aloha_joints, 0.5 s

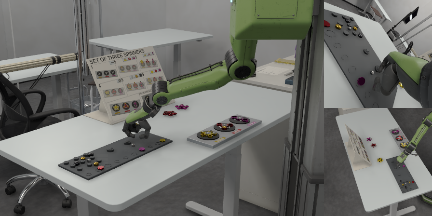R joints -9 27 79 -41 26, 402 -419 39, -7 -20 -98, 94 -33 0, 7, tips 18 31 107, 18 63 108, 7 44 74, -10 40 66. Torso joints 907. Camera 283 1114 668, 2 -95 -32, -100 -2 0
[-0.151, 0.471, 1.383, -0.711, 0.460, 0.08, 0.018, 0.031, 0.107, 0.018, 0.063, 0.108, 0.007, 0.044, 0.074, -0.010, 0.040, 0.066, 0.907]

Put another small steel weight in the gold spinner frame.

[-0.109, 0.442, 1.301, -0.648, 0.389, 0.08, 0.018, 0.030, 0.107, 0.018, 0.064, 0.108, 0.007, 0.044, 0.074, -0.010, 0.040, 0.066, 0.907]
